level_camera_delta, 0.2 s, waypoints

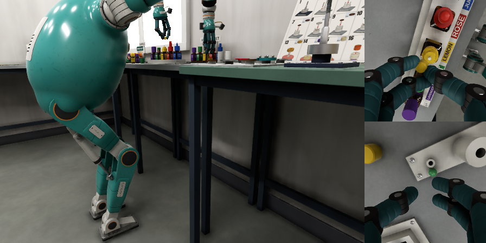R 133 -40 1167, 0 100 0, 26 0 -97, 16, tips 0 -17 146, 12 16 147, -12 16 147. L -101 -124 1287, 13 99 3, -62 11 -77, 0, tips 0 7 143, 12 -15 148, -12 2 142. Base. Camera 883, 0 28 96, 100 2 0

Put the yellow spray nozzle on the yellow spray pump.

R510515493500518500501t500500500i500501500m500501500 L497498498500500500500t500480489i500528486m500510494
